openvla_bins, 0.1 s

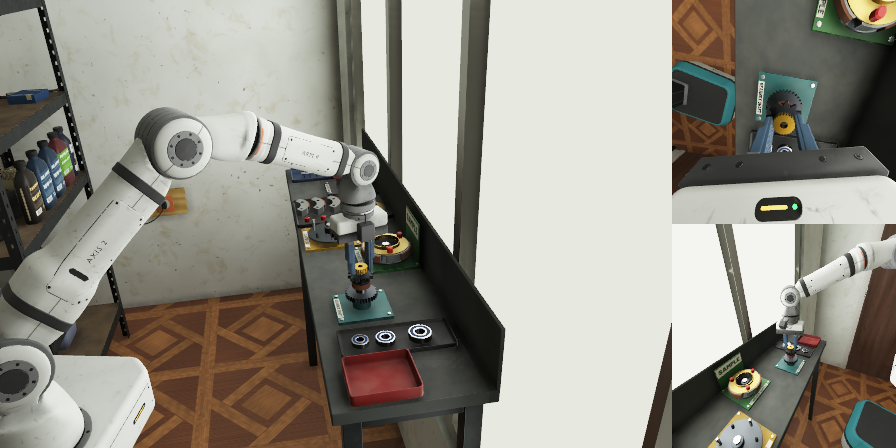R 52 88 1200, 5 90 43, 92 -21 33, 30. Camera 700, -5 -90 -43

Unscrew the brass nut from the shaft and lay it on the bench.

128 128 128 126 89 110 1
